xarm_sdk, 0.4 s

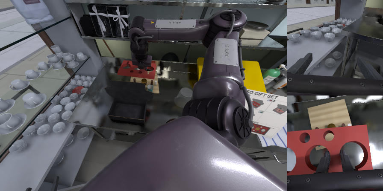R 515 -412 1176, 27 -33 -90, -79 -61 0, 25. L 407 372 910, 90 -33 -29, -35 -94 -4, 110. Base. Head -42 52. Camera 110 -50 1577, 46 -41 -79, -67 -74 0
right.set_servo_cartesian([514.7, -411.6, 1175.5, -179.7, -25.2, -52.2])
right.set_gripper_position(194)
left.set_servo_cartesian([406.7, 372.4, 909.6, -172.3, -73.1, -28.0])
left.set_gripper_position(850)
base.move(0.0, 0.0, 0.0)
head.move(-42.0, 52.0)

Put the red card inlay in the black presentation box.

right.set_servo_cartesian([491.7, -316.8, 1199.8, -179.9, -24.8, -51.1])
right.set_gripper_position(123)
left.set_servo_cartesian([406.7, 372.7, 909.2, -172.2, -73.1, -28.1])
base.move(0.0, -0.2, 0.0)
head.move(-41.9, 52.0)
